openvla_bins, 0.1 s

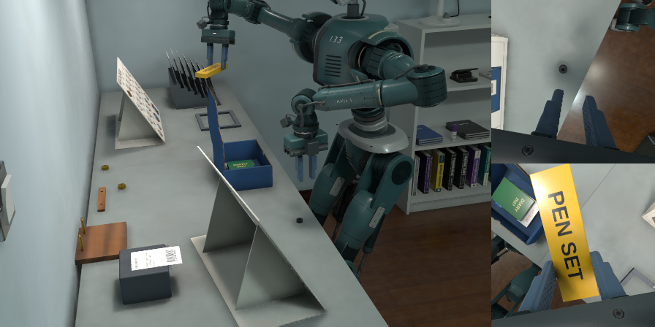R -101 -347 1957, -6 98 20, -89 -15 44, 43. L 165 32 1523, 5 91 41, 93 -19 31, 26. Base. Camera 786, -4 -92 -40

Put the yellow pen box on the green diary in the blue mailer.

128 128 128 128 128 128 77 128 128 128 128 128 128 60 122 134 120
